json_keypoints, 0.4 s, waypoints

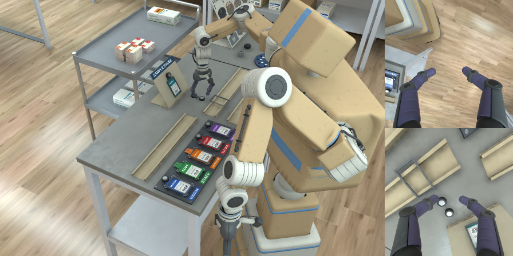R 252 -591 66, -1 1 -100, 95 32 0, 42, tips 0 -30 146, 0 29 147. L 324 332 226, 0 0 -100, 22 98 0, 53, tips 0 35 146, 0 -35 147. Base. Camera 493 925 1204, -9 -74 -66, -99 13 0
{"right": {"points": [253.2, -592.1, 185.6, 223.2, -601.0, 65.7, 281.7, -581.3, 65.5], "thumb": [0.0, -29.6, 146.3], "index": [0.0, 28.8, 146.8]}, "left": {"points": [323.8, 331.5, 346.1, 332.0, 367.4, 226.2, 316.1, 295.7, 226.1], "thumb": [0.0, 35.3, 145.9], "index": [0.0, -34.6, 146.7]}, "base": [0.0, 0.0, 0.000]}

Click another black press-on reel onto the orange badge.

{"right": {"points": [246.4, -635.3, 163.8, 216.0, -642.5, 43.9, 275.8, -627.9, 43.7], "thumb": [0.0, -29.8, 146.3], "index": [0.0, 28.6, 145.9]}, "left": {"points": [323.9, 331.4, 346.2, 332.0, 367.3, 226.2, 316.2, 295.7, 226.1], "thumb": [0.0, 35.3, 146.0], "index": [0.0, -35.3, 146.8]}, "base": [-0.1, 0.2, -0.001]}
